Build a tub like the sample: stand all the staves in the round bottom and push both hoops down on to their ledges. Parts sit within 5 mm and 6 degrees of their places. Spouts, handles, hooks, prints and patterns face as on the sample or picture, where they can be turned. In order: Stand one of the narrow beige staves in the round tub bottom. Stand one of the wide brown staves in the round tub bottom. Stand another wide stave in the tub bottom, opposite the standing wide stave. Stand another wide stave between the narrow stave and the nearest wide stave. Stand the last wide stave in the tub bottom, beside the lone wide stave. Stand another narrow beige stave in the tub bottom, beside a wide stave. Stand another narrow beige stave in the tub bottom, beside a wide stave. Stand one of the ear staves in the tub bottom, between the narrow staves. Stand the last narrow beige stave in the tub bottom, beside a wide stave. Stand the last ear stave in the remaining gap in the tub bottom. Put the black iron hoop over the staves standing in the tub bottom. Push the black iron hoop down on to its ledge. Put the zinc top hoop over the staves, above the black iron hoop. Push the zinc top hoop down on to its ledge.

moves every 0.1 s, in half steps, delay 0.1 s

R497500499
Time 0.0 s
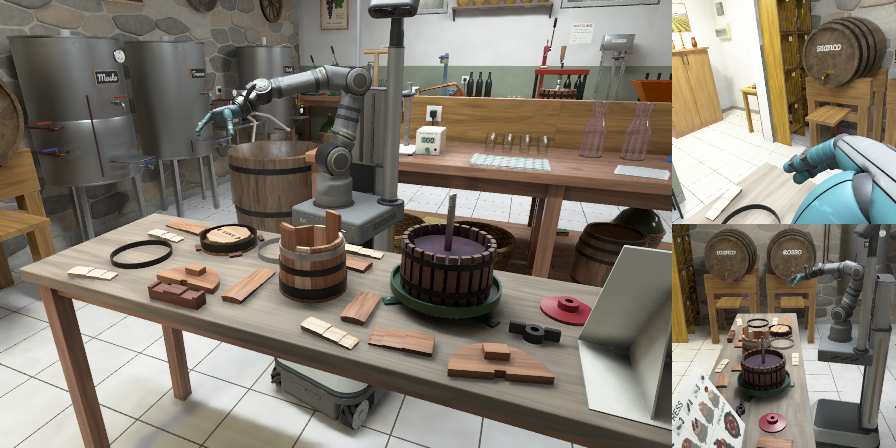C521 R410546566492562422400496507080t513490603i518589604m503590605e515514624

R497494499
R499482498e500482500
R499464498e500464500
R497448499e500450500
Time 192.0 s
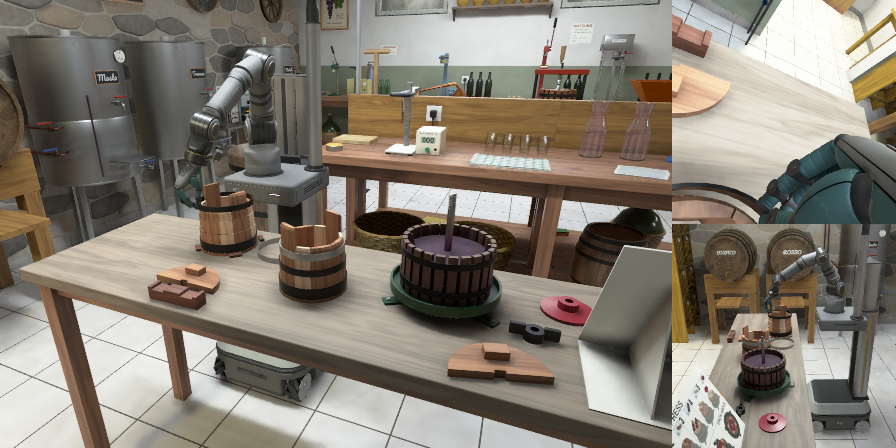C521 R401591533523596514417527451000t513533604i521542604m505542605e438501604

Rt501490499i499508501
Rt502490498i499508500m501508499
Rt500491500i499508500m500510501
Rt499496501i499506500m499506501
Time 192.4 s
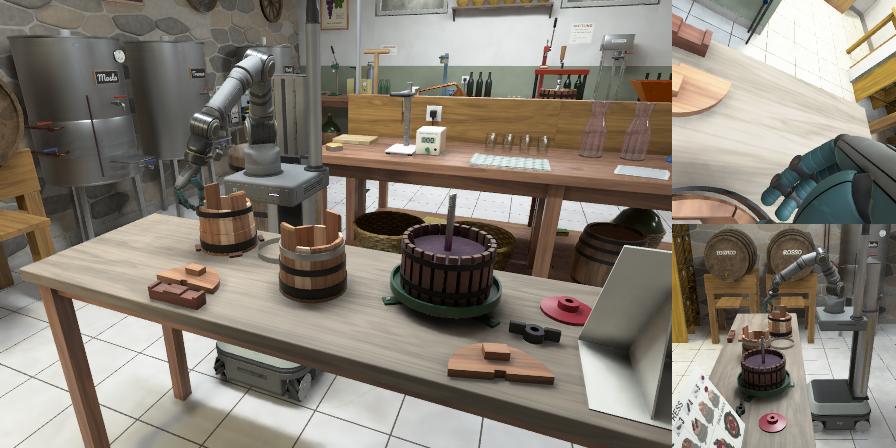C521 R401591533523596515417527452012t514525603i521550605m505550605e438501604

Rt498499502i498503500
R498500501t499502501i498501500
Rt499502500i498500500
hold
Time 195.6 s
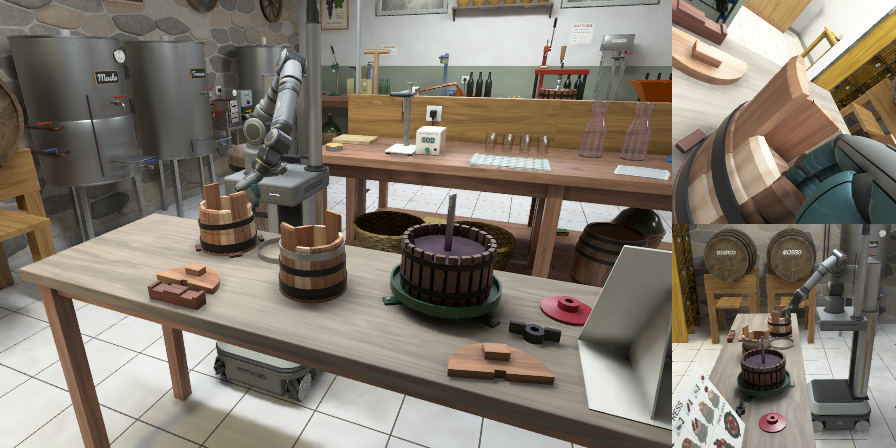C521 R433601548500600500407500463020t512523603i518555605m504556606e462502619

Rt502497503
R500506500t502498502
R504496503t502499501
R504484503t501498501
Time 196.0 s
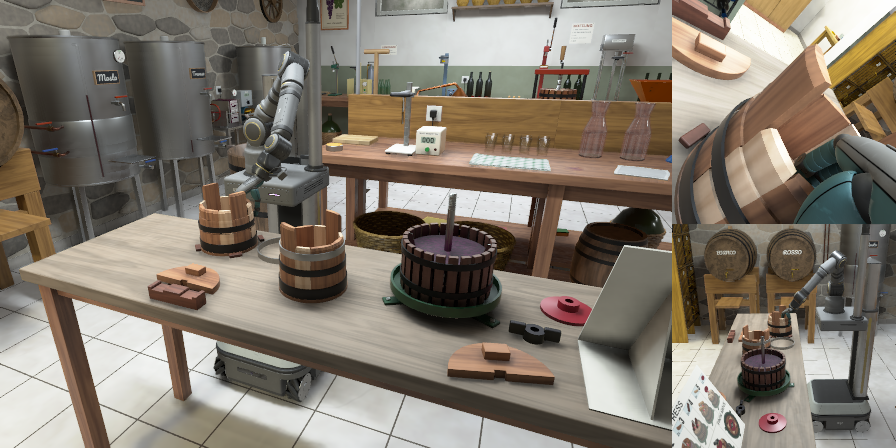C521 R433604548500600500407500463026t512516606i518555605m504556606e464504618

R504462503t499498501
R501440502t498499500
R500426500
R497424499
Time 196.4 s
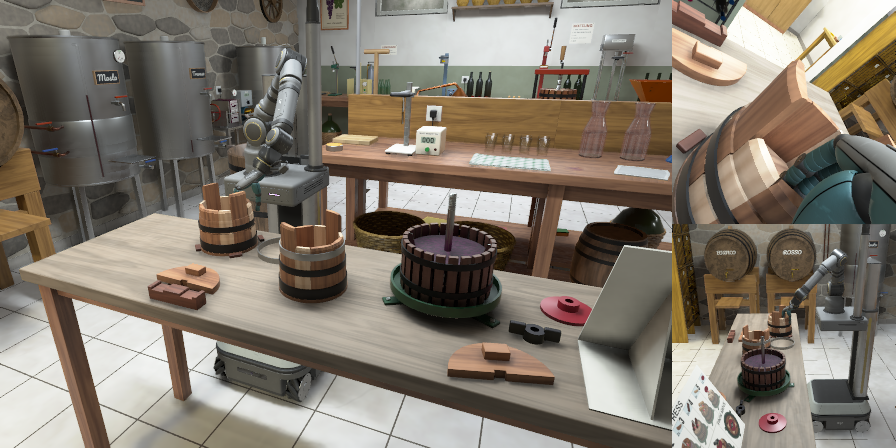C521 R434597549500600500407500463028t512514607i518555605m504556606e461500621

R496448500
R496476500
hold
hold
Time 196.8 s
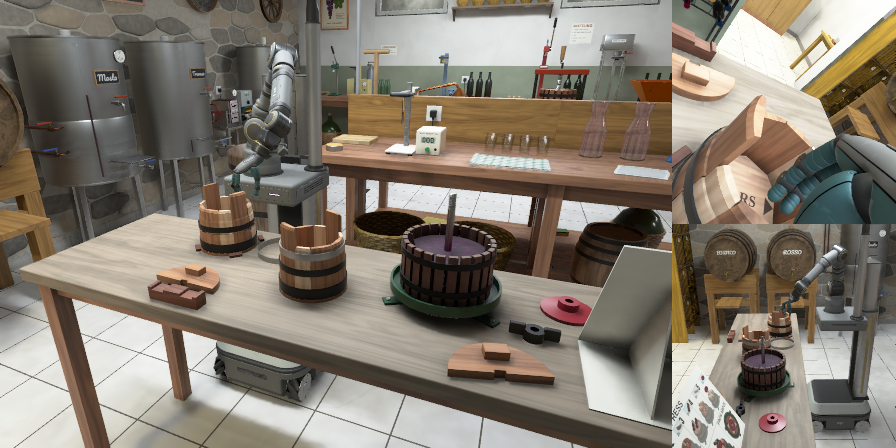C521 R434587549500600500407500463028t511515606i518555605m504556606e454496626

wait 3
R497500499
hold
hold
R489494488500488500500
R480490479500474500500
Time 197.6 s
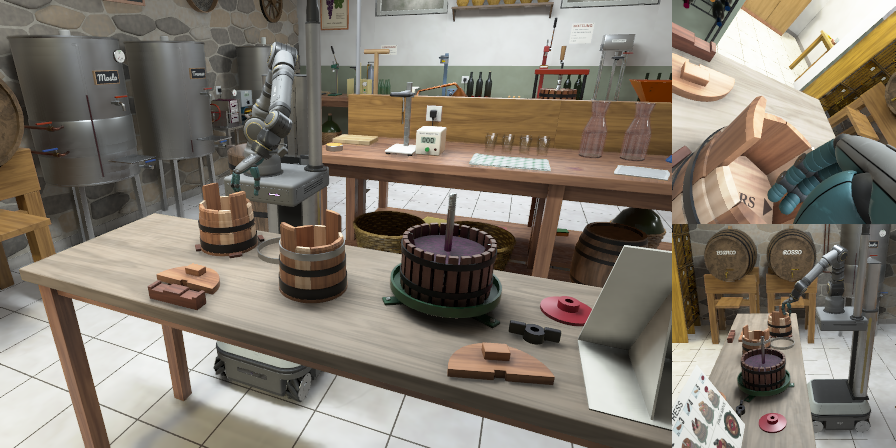C521 R434587548500600500407500463028t511515606i518555605m504556606e454496626

R470492471500464500500
R466494466500460500500
R465498464500458500500
R467498463500458500500
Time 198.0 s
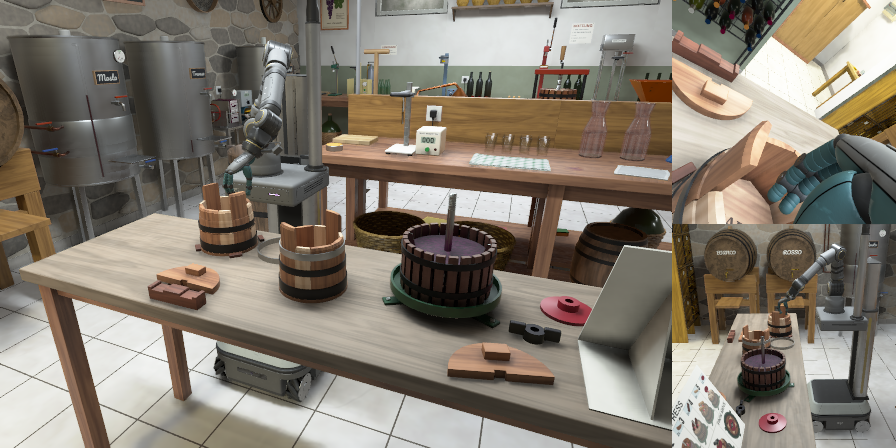C521 R429586543500600500418500443028t511515606i518555605m504556606e450495625

R469500467500460500500
R469500467499460498500
R466502466499460498500
R466502466499460498500
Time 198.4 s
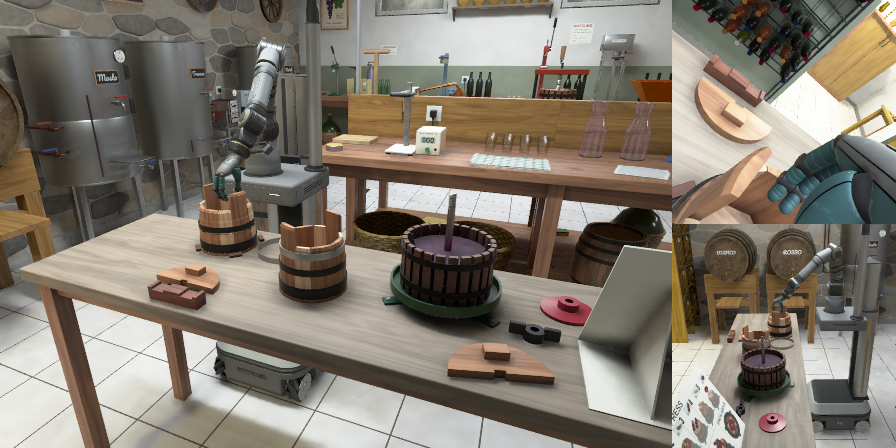C521 R423586537500600500436500423028t511515606i518555605m504556606e445494623

R467502463500458500500
R468504465500460500500
R467508468500460500500
R471514475500464500500
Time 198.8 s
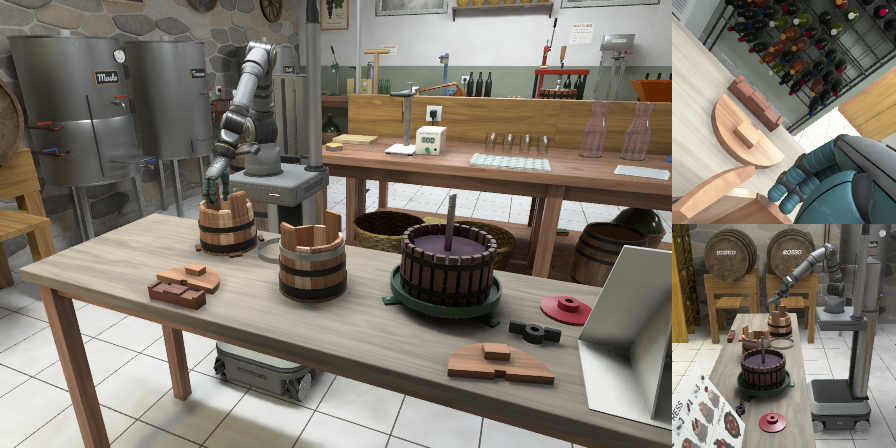C521 R417587530500600501459501409028t511515606i518555605m504556606e439494618

R480524484498476501500
R489534492
R497540495
R498538496
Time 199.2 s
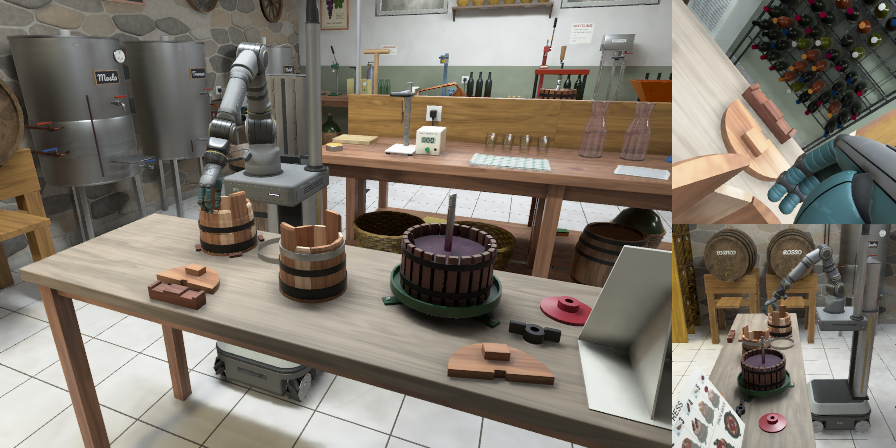C521 R414592527499600500471500404028t511515606i518555605m504556606e432496613

R496532497
R497526499
R499520503
R501518506
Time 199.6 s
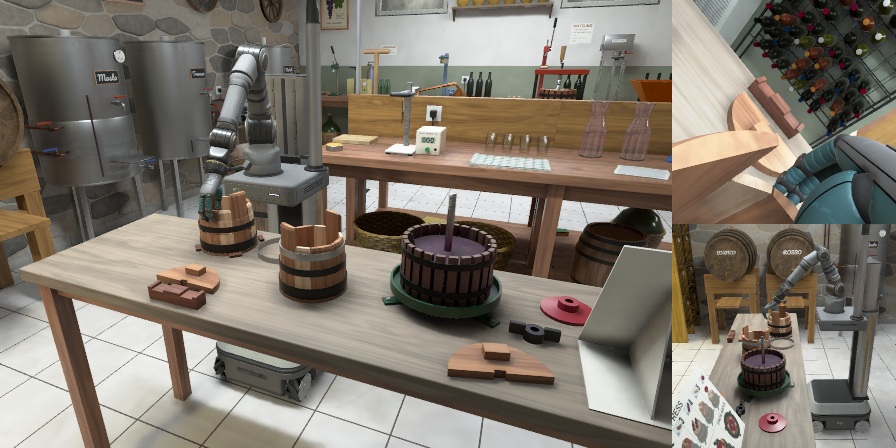C521 R414598526499600500471500404028t511515606i518555605m504556606e432498609

R499520507
R499522507
R500522504
R501518502
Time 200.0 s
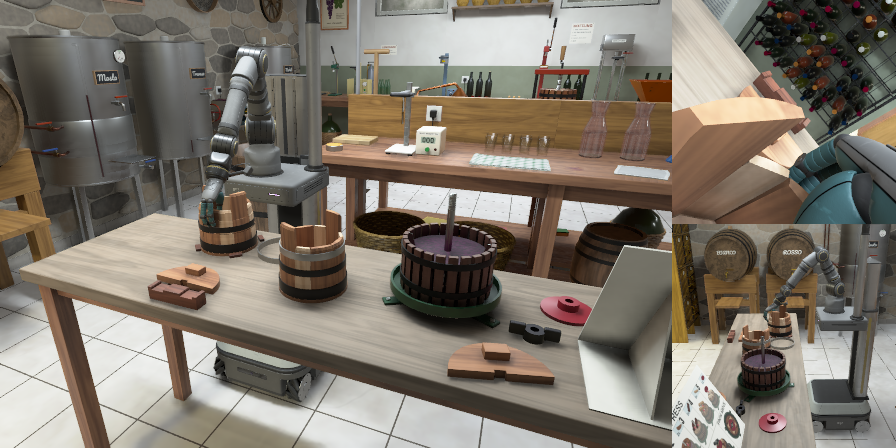C521 R414602527499600500471500404028t511515606i518556605m504556606e433499607

R499512498i499500500m499499499
hold
R497500495
R495490496i500503500m499500500
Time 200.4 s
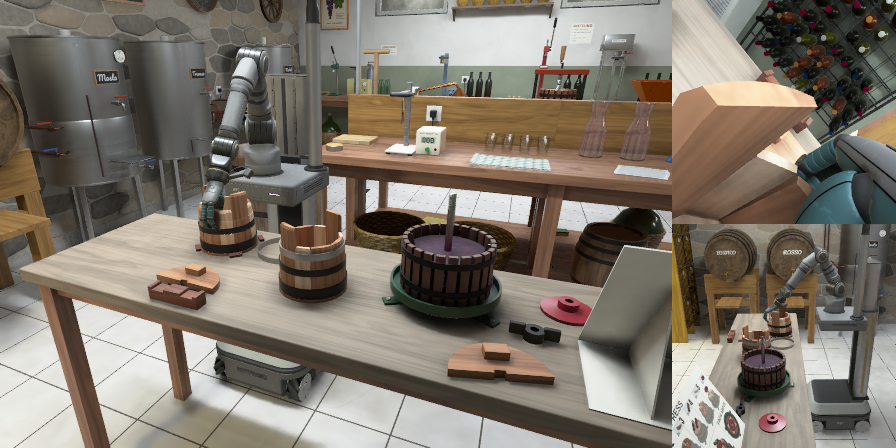C521 R415603527499600500471500404027t511515606i517554605m503555605e433500606

R494466494i501505501m499501501
R497442495i502506501m500501501
R499424498i501501500
R499422503i500498500m501500500
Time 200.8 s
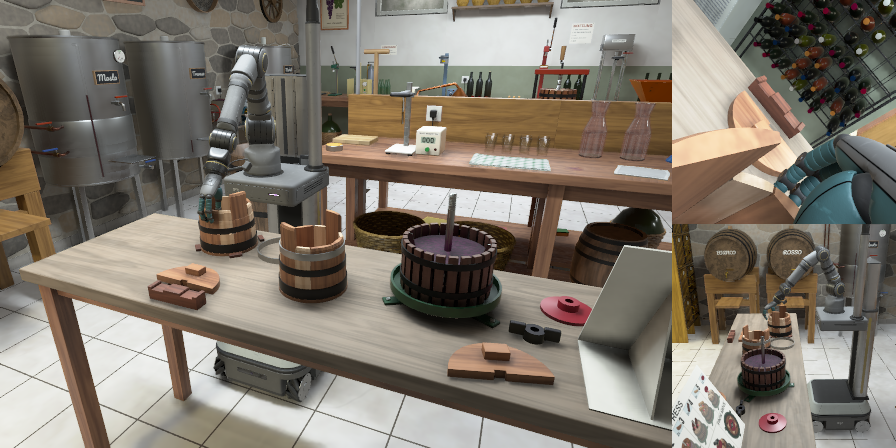C521 R414598526500600500471500404029t511515606i518558606m502556605e432498608

R499446503
R498474501
hold
Ri500499500
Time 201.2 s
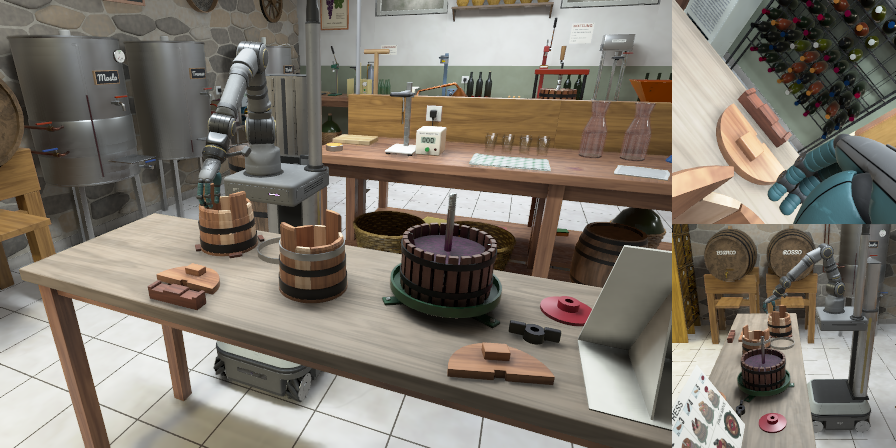C521 R414587527499600500471500404028t511515606i518556606m503556605e432495615

hold
R501500502499502498500
R507496510502514499500
R515492519502526499500
R523492526500536500500
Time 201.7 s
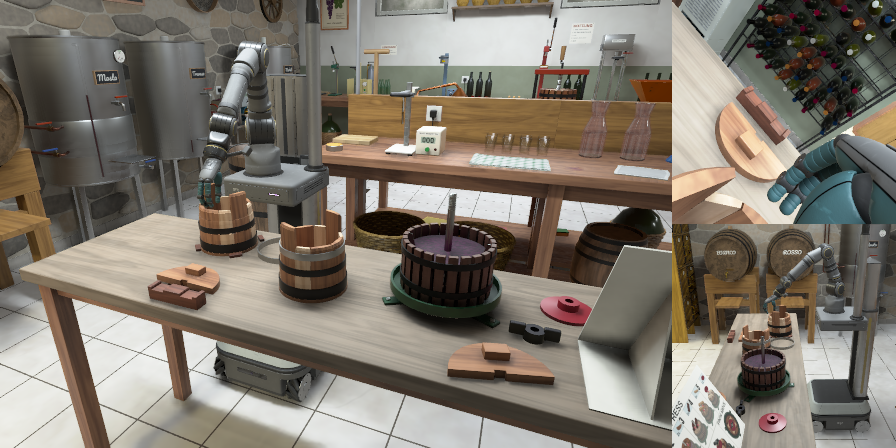C521 R415587528500600501466501406028t511515606i518555606m503556605e433495615

R526494531498540501500
R527496533500542500500
R527498533500542500500
R524500532500542500500
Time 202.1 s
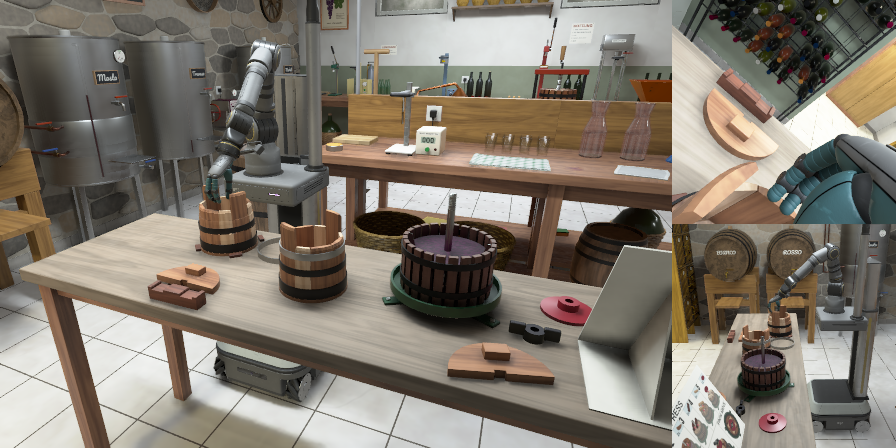C521 R420586533500600500444501417028t511515606i518555606m503556605e441494620

R526500531500540500500
R526500531500540500500
R527502533500540500500
R527504533500542500500
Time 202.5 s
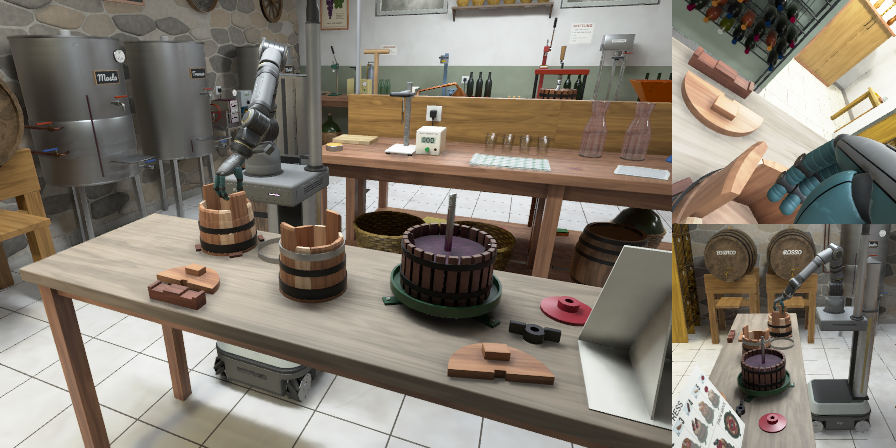C521 R425586540500600500424500435028t511515606i518555606m503556605e447494623

R527506533500542500500
R525508530500538500500
R520514525500534500500
R511526517502522499500
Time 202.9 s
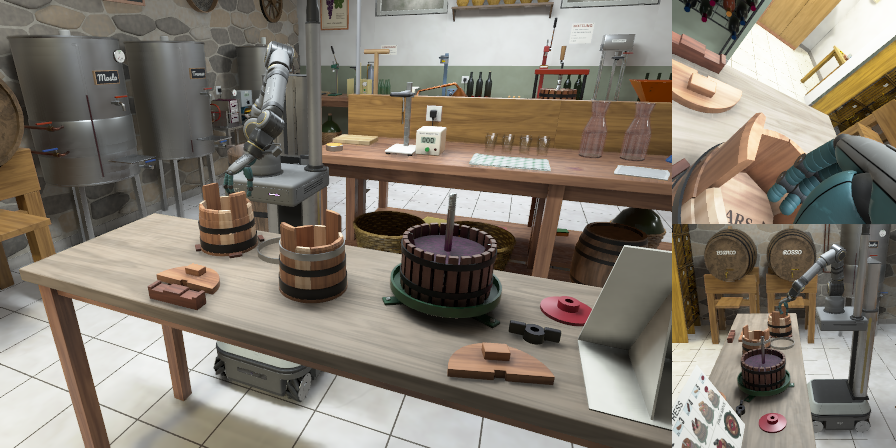C521 R430587546500600499410500457028t511515606i518555606m503556605e452495624

R505536509
R502540504
R503538501500500500500
R501532502
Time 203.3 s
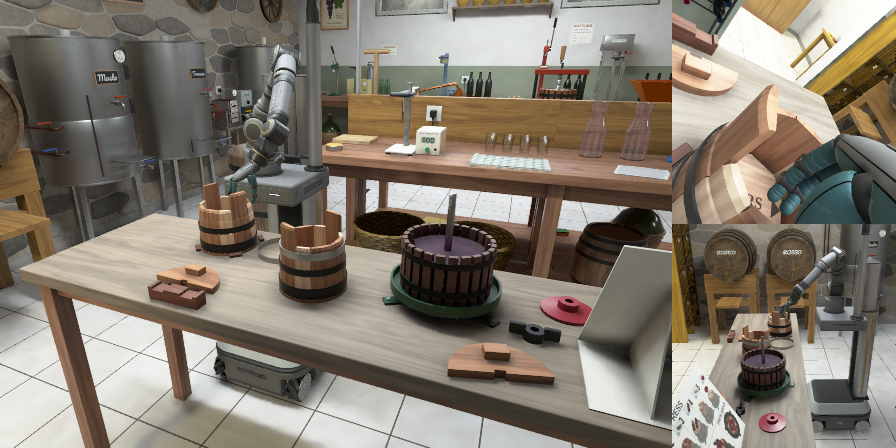C521 R432594547500600500407500463028t511515606i518555606m503556605e457498622

R500526500
R495520498
R492518498
R492518498
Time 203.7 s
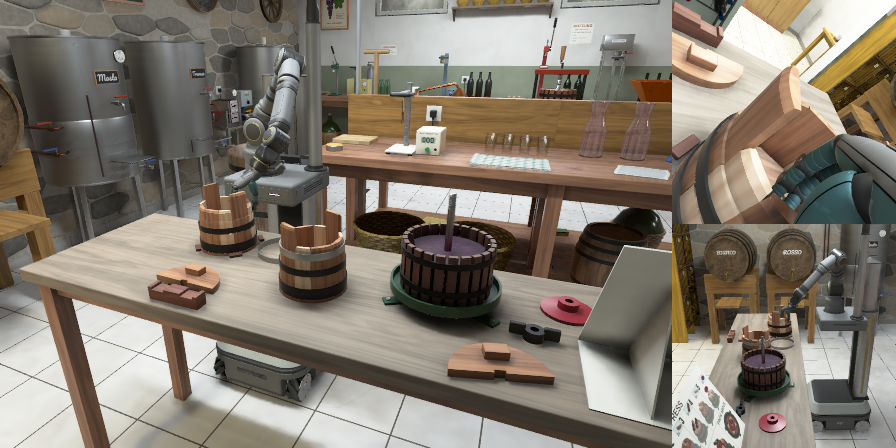C521 R432598547500600500407500463028t511515606i518555606m503556605e460501620

R492522498t500499501
R495522498t500499501
R497518499t500499501
R498512501t500499500
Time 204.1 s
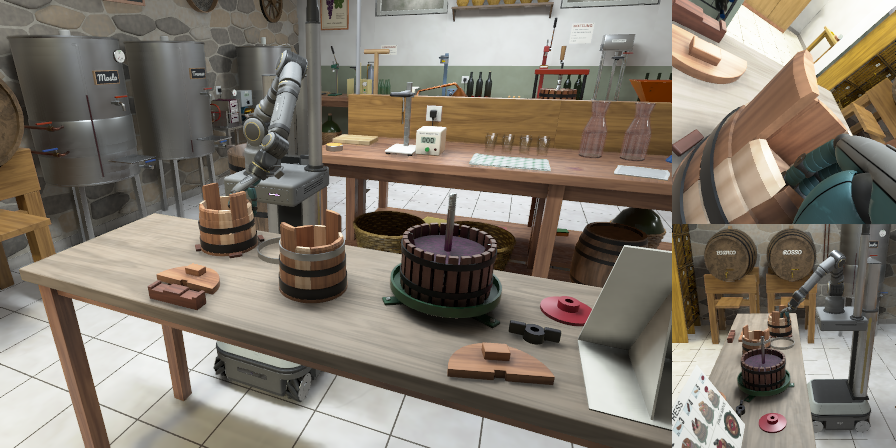C521 R431603547500600500407500463032t510511607i518555606m503556605e462503617

R500506500t500499500
R500496500t500499500
R503484501t500498500
R504462503
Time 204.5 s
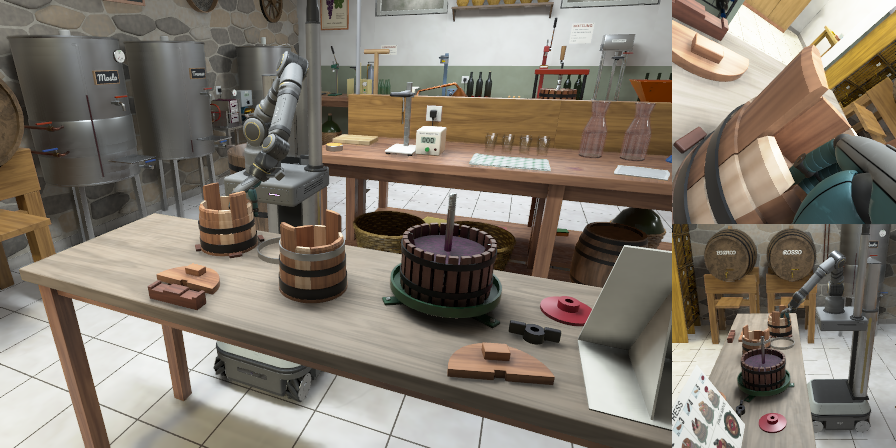C521 R431604547500600500407500463034t510509607i518555606m503556605e463504617

R503442501
R500426500
R497424499
R496446500
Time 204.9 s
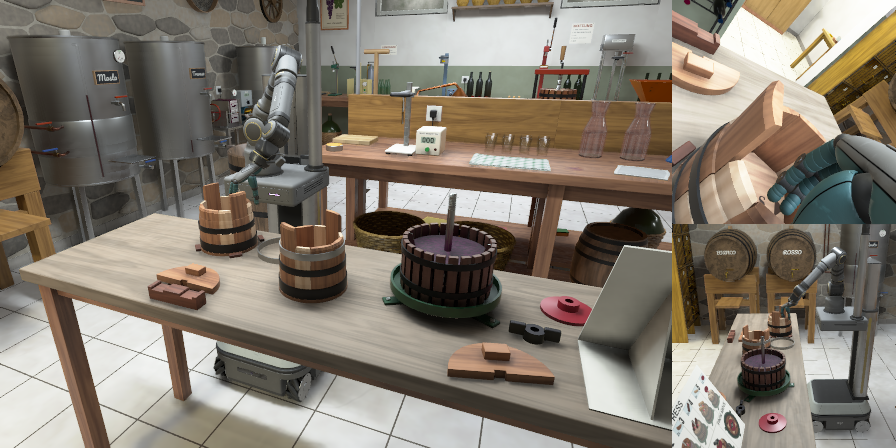C521 R432592547500600500407500463036t510507607i518555606m503556605e458499622

hold
hold
hold
R514476497499502507500t502491498i502504500m502504500
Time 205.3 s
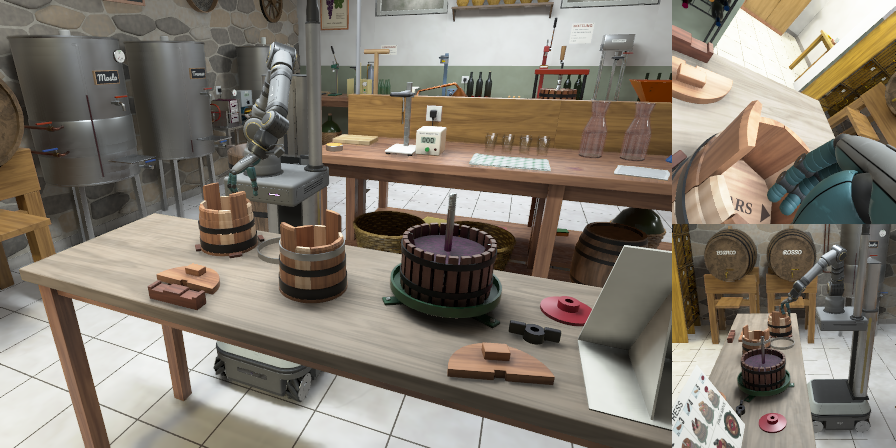C521 R432587547500600500407500463036t510507607i518555606m503556605e453496625

R533456494499502514500t503495498e519504515
R568468486497502520500t502501498
R594502481496498522500t501506499
R609536475497494515500t500508499
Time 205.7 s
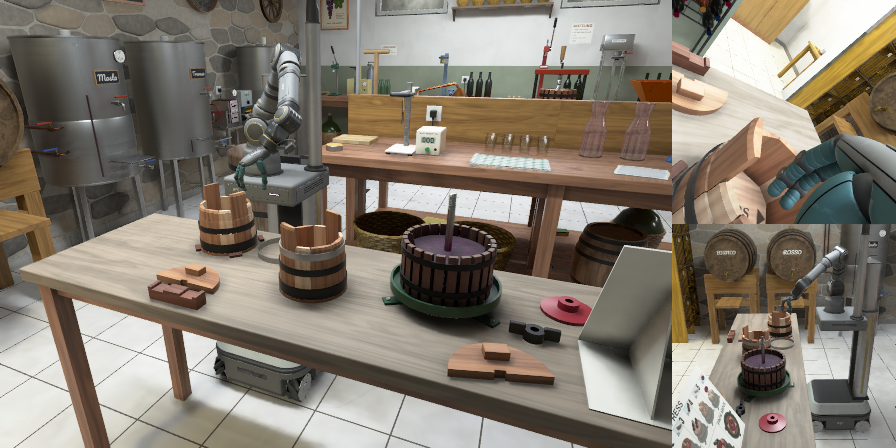C521 R440582546491600498407491464042t513504605i520559606m505559605e457497626

R607552474500490504500t500511500
R593564470503486489500t500508500
R576570464506484481500t500508499i500496499m500496499
R543570461505484479500t500502500i500501500m500500499
